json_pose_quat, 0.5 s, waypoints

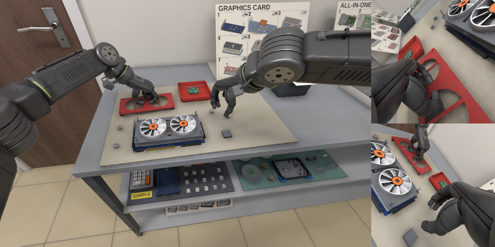R 463 -156 99, 0 0 -100, 94 35 0, 30, tips 12 18 104, 20 60 105, 5 60 105, -8 34 56, -18 33 50. L 625 64 12, -1 0 -100, -8 100 0, 7, tips 15 -26 90, 15 -53 91, 5 -37 54, -8 -34 49, -18 -33 44. Base. Camera 135 -12 386, 70 -10 -71, -14 -99 0
{"right": {"position": [0.463, -0.156, 0.099], "rotation": [0.001, -0.568, -0.823, -0.002], "gripper": 0.030, "thumb": [0.012, 0.018, 0.104], "index": [0.020, 0.060, 0.105], "middle": [0.005, 0.060, 0.105], "ring": [-0.008, 0.034, 0.056], "little": [-0.018, 0.033, 0.050]}, "left": {"position": [0.625, 0.064, 0.012], "rotation": [0.003, 0.038, -0.999, -0.002], "gripper": 0.007, "thumb": [0.015, -0.026, 0.090], "index": [0.015, -0.053, 0.091], "middle": [0.005, -0.037, 0.054], "ring": [-0.008, -0.034, 0.049], "little": [-0.018, -0.033, 0.044]}, "base": [0.000, 0.000, 0.000]}

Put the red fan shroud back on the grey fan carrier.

{"right": {"position": [0.463, -0.157, 0.099], "thumb": [0.013, 0.018, 0.105], "index": [0.020, 0.061, 0.105], "middle": [0.006, 0.061, 0.105], "little": [-0.018, 0.032, 0.050]}, "left": {"position": [0.625, 0.063, 0.043], "gripper": 0.000, "thumb": [0.015, -0.029, 0.089], "index": [0.015, -0.049, 0.090], "middle": [0.005, -0.038, 0.055], "ring": [-0.008, -0.034, 0.048], "little": [-0.018, -0.035, 0.044]}}
